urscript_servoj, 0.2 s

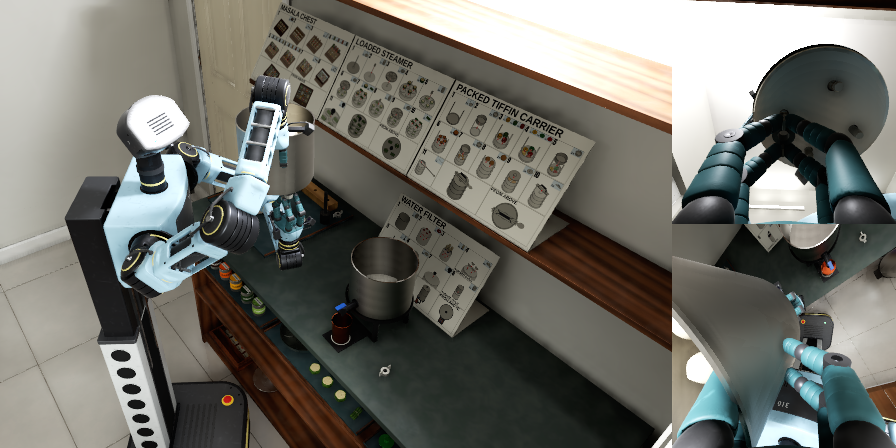R joints 130 19 -72 76 -51 108 -13, 365 -8 613, 1 29 -96, 0 -96 -29, 0, tips 19 -7 130, 19 6 130, -19 7 130, -19 -6 130. L joints 58 25 -93 96 58 102 161, 393 48 459, 0 -1 100, -55 83 1, 0, tips 19 7 130, 19 -7 130, -19 -8 130, -19 6 131. Torso joints 813. Base. Camera 398 -1142 1317, 9 78 -62, 100 -7 5
servoj([2.2636, 0.3278, -1.2562, 1.3238, -0.8842, 1.8878, -0.2351]) # right
rq_move(255) # right
set_thumb([0.019, -0.007, 0.130]) # right
set_index([0.019, 0.006, 0.130]) # right
set_middle([-0.019, 0.007, 0.130]) # right
set_ring([-0.019, -0.006, 0.130]) # right
servoj([1.0080, 0.4349, -1.6207, 1.6694, 1.0173, 1.7843, 2.8173]) # left
rq_move(255) # left
set_thumb([0.019, 0.007, 0.130]) # left
set_index([0.019, -0.007, 0.130]) # left
set_middle([-0.019, -0.008, 0.130]) # left
set_ring([-0.019, 0.006, 0.131]) # left
set_torso([0.813])
set_base([0.000, 0.000, 0.0000])

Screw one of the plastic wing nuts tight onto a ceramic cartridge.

servoj([2.2569, 0.3498, -1.2420, 1.3387, -0.8764, 1.8642, -0.2305]) # right
set_thumb([0.019, 0.016, 0.116]) # right
set_index([0.018, -0.033, 0.098]) # right
set_middle([-0.020, -0.034, 0.091]) # right
set_ring([-0.020, 0.034, 0.093]) # right
servoj([1.0207, 0.4489, -1.6054, 1.6735, 1.0372, 1.7741, 2.8375]) # left
set_thumb([0.019, -0.005, 0.124]) # left
set_index([0.019, 0.015, 0.118]) # left
set_middle([-0.019, 0.014, 0.118]) # left
set_ring([-0.019, -0.016, 0.118]) # left
set_base([0.000, 0.000, -0.0004])
